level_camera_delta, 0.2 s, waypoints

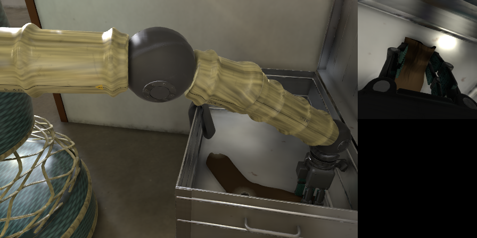R 363 644 535, 0 100 0, -17 0 -98, 50. Camera 858, -1 56 83, 100 1 0

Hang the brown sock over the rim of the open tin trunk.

R499505499499500501481
